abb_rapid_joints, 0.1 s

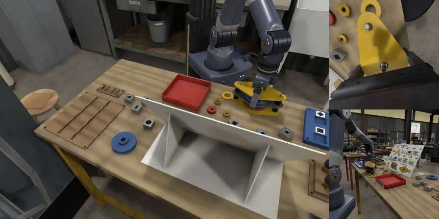R joints 13 26 91 0 63 -48, 469 -95 53, 1 -1 -100, -58 81 -1, 101. Torso joints 380. Camera 916 -630 607, -67 22 -70, 36 93 -6
MoveAbsJ [12.9,25.9,91.0,-0.4,62.7,-48.4], vmax, fine, tool0;
g_MoveTo 101.2;
Set_torso [380.0];

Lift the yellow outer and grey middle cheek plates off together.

MoveAbsJ [12.9,24.8,90.2,-0.4,64.5,-48.4], vmax, fine, tool0;
g_MoveTo 91.2;
